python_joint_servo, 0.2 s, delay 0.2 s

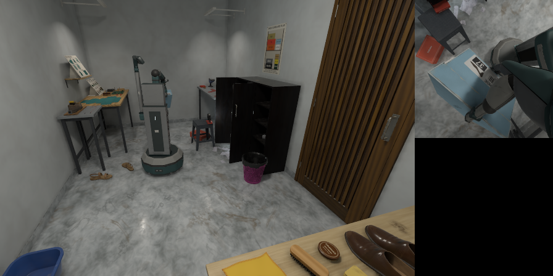R joints 1 -3 114 57 152, 508 -2 933, 68 28 -67, -57 -37 -73, 96, tips 15 -11 123, 22 111 120, 5 111 122. Torso joints 423. Base. Camera -2300 -580 1460, 91 -2 -41, -2 -100 0
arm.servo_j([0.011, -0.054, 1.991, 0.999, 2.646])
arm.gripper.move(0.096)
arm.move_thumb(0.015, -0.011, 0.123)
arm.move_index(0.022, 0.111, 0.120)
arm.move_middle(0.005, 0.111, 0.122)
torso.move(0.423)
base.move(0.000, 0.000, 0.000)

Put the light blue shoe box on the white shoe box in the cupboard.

arm.servo_j([0.008, -0.064, 1.998, 0.992, 2.652])
arm.gripper.move(0.091)
arm.move_thumb(0.015, 0.016, 0.125)
arm.move_index(0.021, 0.078, 0.126)
arm.move_middle(0.004, 0.095, 0.124)
base.move(0.000, 0.000, -0.250)
